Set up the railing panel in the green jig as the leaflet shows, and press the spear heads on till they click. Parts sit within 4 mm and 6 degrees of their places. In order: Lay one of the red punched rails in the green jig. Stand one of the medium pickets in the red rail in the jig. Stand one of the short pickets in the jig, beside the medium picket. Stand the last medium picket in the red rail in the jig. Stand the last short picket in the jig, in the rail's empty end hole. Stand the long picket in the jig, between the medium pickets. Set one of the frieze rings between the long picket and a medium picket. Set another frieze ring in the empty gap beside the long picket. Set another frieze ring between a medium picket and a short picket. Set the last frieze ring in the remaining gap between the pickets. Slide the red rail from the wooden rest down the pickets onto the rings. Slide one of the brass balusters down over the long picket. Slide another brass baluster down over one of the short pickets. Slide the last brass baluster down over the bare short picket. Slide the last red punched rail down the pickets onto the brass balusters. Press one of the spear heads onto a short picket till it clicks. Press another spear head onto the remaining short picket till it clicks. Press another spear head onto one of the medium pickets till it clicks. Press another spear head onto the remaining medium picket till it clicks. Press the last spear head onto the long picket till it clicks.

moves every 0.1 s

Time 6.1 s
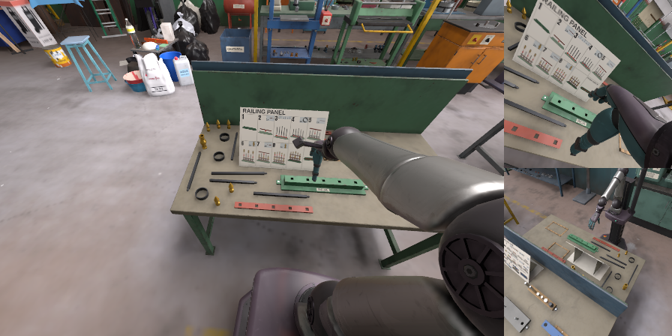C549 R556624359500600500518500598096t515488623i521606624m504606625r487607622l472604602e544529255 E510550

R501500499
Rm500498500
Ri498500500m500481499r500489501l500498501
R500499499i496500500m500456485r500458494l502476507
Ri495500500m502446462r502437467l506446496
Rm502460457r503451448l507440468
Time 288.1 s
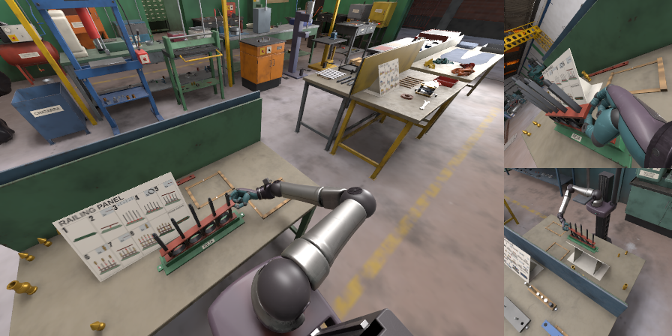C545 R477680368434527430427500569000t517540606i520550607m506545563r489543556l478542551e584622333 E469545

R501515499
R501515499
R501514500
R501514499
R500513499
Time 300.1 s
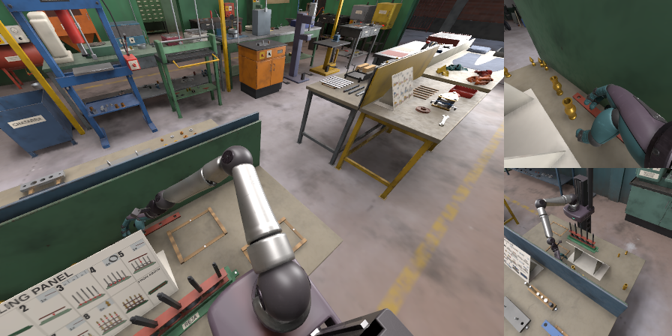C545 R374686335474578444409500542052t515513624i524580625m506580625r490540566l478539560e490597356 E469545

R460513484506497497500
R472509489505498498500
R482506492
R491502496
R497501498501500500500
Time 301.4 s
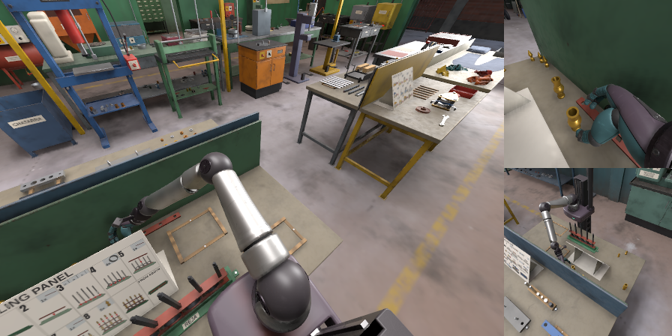C545 R364690331478582447408500539052t515513624i524580625m506580625r490540566l478539560e475598349 E469545

hold
hold
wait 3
R500504496
R498509492
R495518487
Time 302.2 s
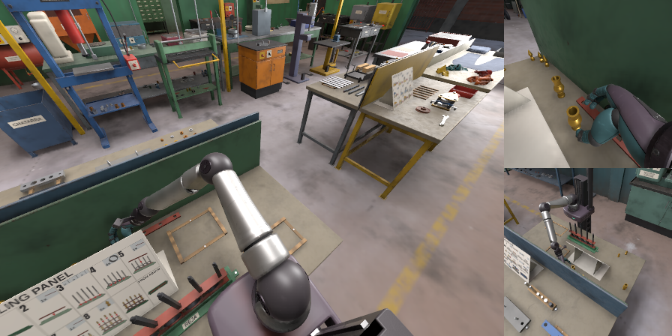C545 R364691330478582447408500539052t515513624i524580625m506580625r490540566l478539560e474599349 E469545

R493523484
R493524484
R494522485
R497516488
R498511492
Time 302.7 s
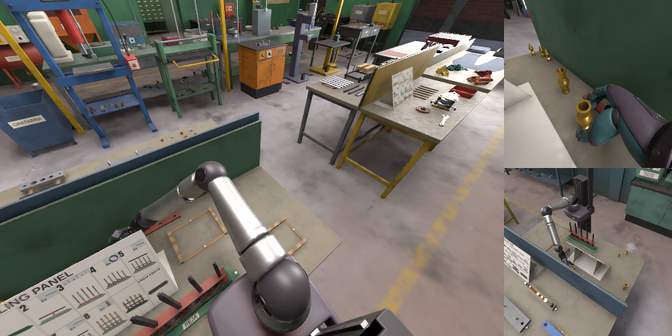C545 R361701324478582447408500539052t515513624i524580625m506580625r490540566l478539560e470606347 E469545

hold
hold
hold
Rt500505500i500495500m500495500
hold
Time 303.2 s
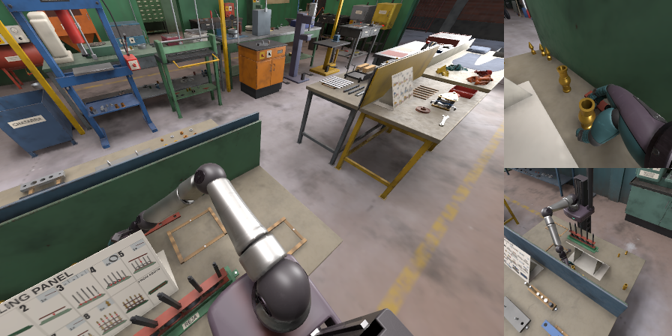C545 R361702323478582447408500539047t515516624i524578625m506577625r490540566l478539560e469608347 E469545

Rt500505500i500495500m500495500
R501499499t500504500i500495500m500495500
Rt500504500i500495500m500495500
Rt500504500i500495500m500495500
Rt500504500i500495500m500498500
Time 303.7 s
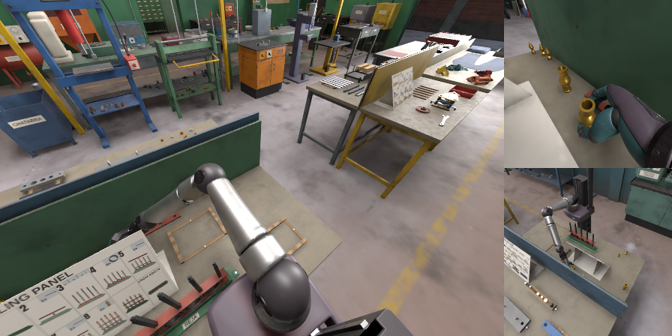C545 R361702323478582447408500539034t515522624i524570625m506570625r490540566l478539560e469608347 E469545

Rt500504500i500495500m500501500
Rt500501500i499500500
Rt500507499i499497499m500496499r500500499l501500499
Rt501515497i499492498m500491498r500500497l501500497
Rt502521494i499489497m500489496
Rt501516496i499491498m500492498r500500497l501500497
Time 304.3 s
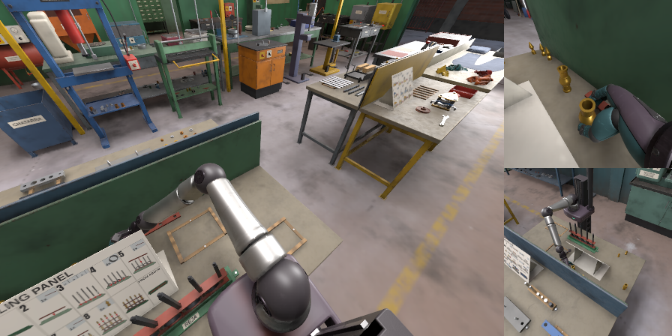C545 R361703323478582447408500539029t515525624i524568625m506569625r490540564l479539558e469608347 E469545

Rt501514496r500500497l501501497
hold
Rr500500497l500500498
Rl500500498
Rr500501497l500500498
hold
R502496500r500501498l500501498
